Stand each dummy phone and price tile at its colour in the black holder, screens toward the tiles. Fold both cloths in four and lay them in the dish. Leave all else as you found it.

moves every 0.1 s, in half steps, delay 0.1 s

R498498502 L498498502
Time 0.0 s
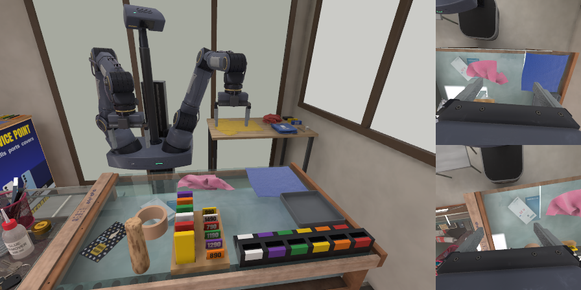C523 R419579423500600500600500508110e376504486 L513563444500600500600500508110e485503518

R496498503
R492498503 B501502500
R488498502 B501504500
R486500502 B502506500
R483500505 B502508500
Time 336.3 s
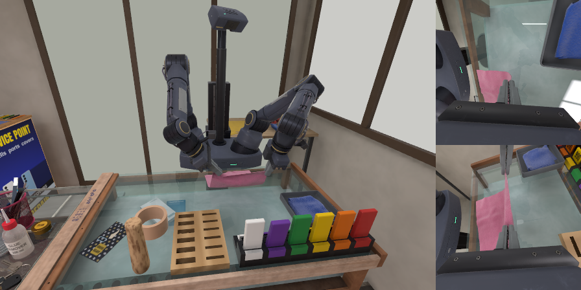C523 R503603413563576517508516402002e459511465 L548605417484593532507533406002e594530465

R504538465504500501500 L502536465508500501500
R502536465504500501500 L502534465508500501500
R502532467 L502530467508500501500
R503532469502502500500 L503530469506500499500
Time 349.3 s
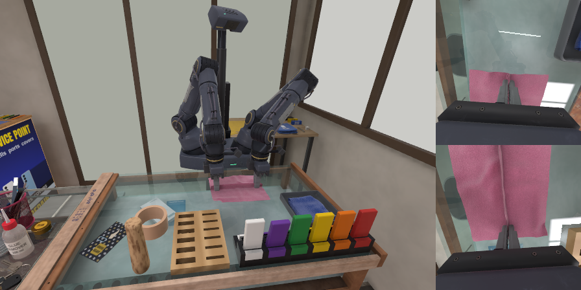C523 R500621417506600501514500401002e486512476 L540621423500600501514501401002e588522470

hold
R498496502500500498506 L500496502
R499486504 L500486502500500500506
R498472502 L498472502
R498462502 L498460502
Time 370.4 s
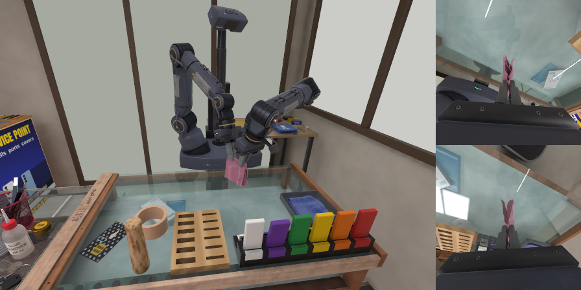C523 R516593431518594471579503561004e459498496 L524593421477594525421497439004e590529464

R533468480492484510500 L538468483494484509500
R538472475490482510500 L545472480492482510500
R542478474490480510500 L547478479490482510500
R540482475489480508500 L545482480489482508500
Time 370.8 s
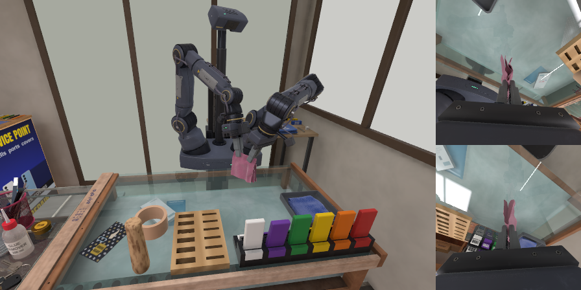C523 R523588426516593468572511569004e463498495 L532588417469593518428489431004e595527469

R537488477491482508500 L542488482489482508500
R533492478491484506500 L538494485491482508500
R531496480491484506500 L536496485491482506500
R531496480491482506500 L536496485491482506500e523500526
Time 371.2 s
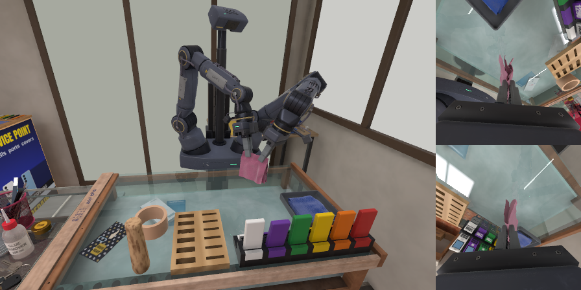C523 R531586421515592464562520576004e469500492 L541586413462592507438480424004e601525476

R531496480491482506500 L536494485491482506500
R531494480491482506500 L536496487491482506500
R531494480489482506500 L534496488491482506500
R531496480489482504500 L534496488491482506500
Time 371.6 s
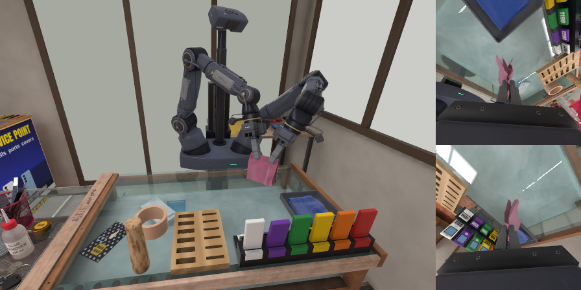C523 R538585416516591460550527582004e474502489 L549585410458590496450473418004e605524483

R531496480491482504500 L534496488491482504500
R531498480491482504500 L534496486491482504500
R529496481491482504500 L532496486491482504500
R531498480491482504500 L534496486491482504500
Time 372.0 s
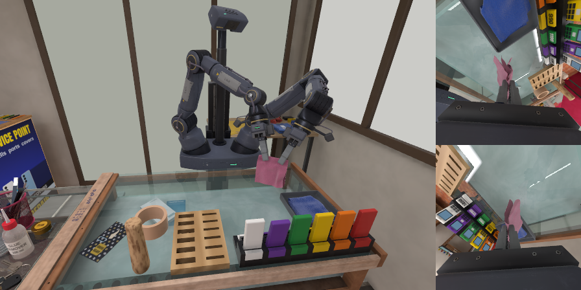C523 R545585411518588456538535586004e478504486 L556585406456588484462466414004e607523488

R531496478491482504500 L534498488491482504500
R531498478490482502500 L534498486491482504500
R531498478490482502500 L534498486488482502500
R531500480490482502500 L534498486488482502500
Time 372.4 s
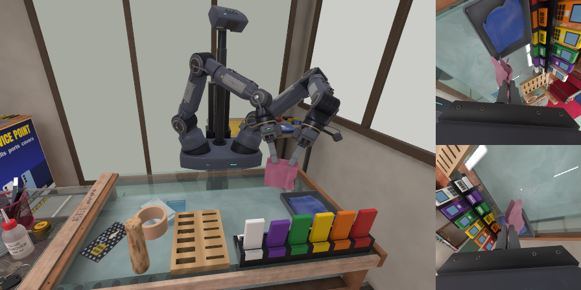C523 R552585407522586453526541587004e482507482 L564585403456586473474459413004e609522493

R533498480488482502500 L536500487490480502500
R535498480488482502500 L536498487490480502500
R535498480490480502500 L536498487490480500500
R535500480490480500500 L536500487490482500500
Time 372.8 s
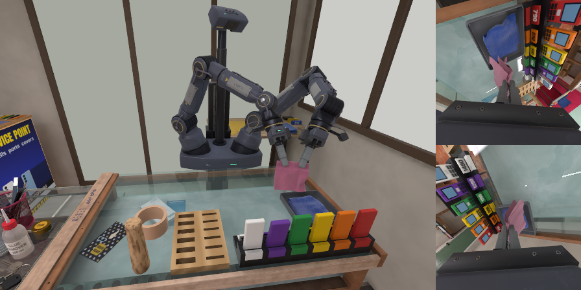C523 R560585401527582450512549587004e487511477 L573585399460582459489451413004e610520499

R533500478490482500500 L534500488490482500500
R533502478490482500500 L534500486490482500500
R532500476490482500500 L531500482490482500500
R530500472490482500500 L531502480490482500500
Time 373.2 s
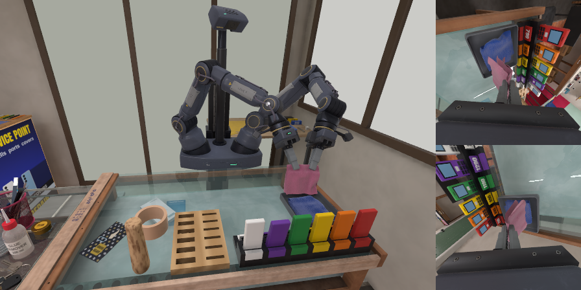C523 R567585397533579449501554584004e489514474 L579585396465579450498446416004e610519501

R527500467489482498500 L526502475490482500500
R522502466489484498500 L521502472490484500500
R514504467492488499500 L515502473492488499500
R510502474494492499500 L512502478494492499500
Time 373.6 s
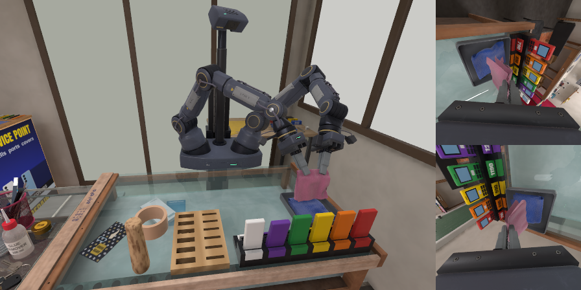C523 R573586389540575448492560580004e490519468 L585586391471575441508440420004e610519501

R504500487 L504500489496496499500
hold
hold
L498498502
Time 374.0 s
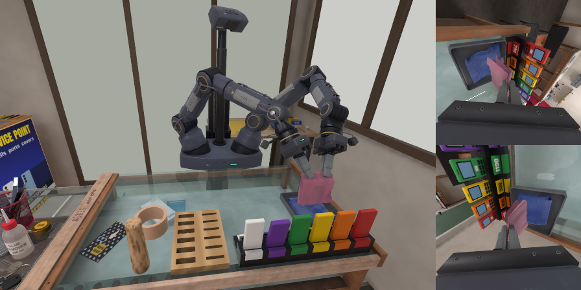C523 R574586386541574447490561578004e491521465 L586586388473574438510438422004e610520499

hold
hold
hold
hold
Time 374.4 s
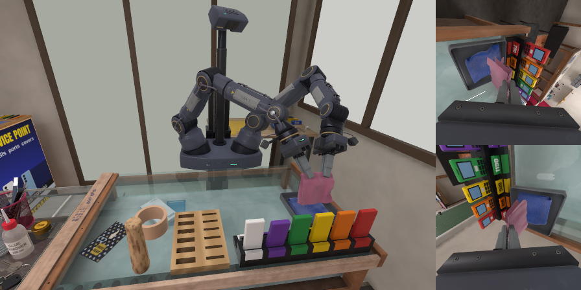C523 R574586386541574447490561578004e491521465 L586586388473574438510438422004e610520499

hold
hold
hold
hold
